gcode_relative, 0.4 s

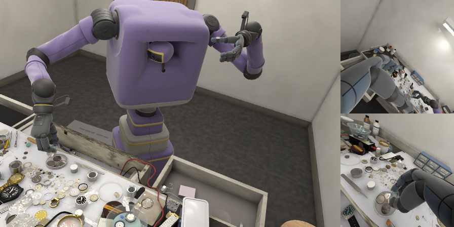R 436 -498 76, 12 24 -96, 86 -51 -2, 14, tips 17 24 105, 26 54 107, 7 54 107. L 436 82 426, -17 -96 -21, -96 12 26, 83, tips 17 11 104, 26 -92 107, 7 -92 107. Camera 1175 -460 720, -73 39 -56, 38 91 14

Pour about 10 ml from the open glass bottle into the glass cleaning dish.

T1 G91 G1 X0.0 Y0.0 Z0.0 A0.0 B0.0 C0.0 S0.0
